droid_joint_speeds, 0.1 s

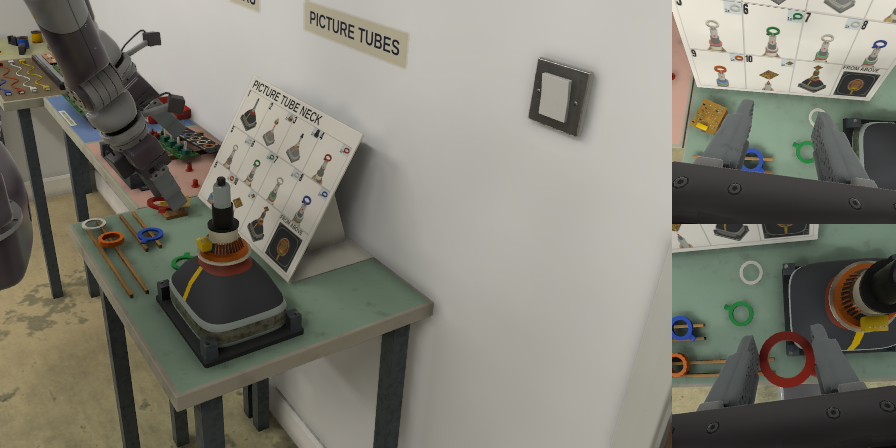R joints -50 10 71 68 123 -22 97, 387 96 203, 44 3 -90, 9 -100 1, 50. L joints 23 18 37 112 140 30 13, 473 284 254, 63 -8 -77, -12 -99 1, 56. Torso joints 806. Base. Camera 33 -895 690, 51 73 -46, 83 -56 3

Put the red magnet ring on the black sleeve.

[0.04, -0.07, -0.22, 0.12, 0.38, -0.39, 0.14, 0.57, 0.00, 0.00, 0.00, 0.00, 0.00, 0.00, 0.00, 0.40, 0.000, 0.000, 0.000, 0.00]
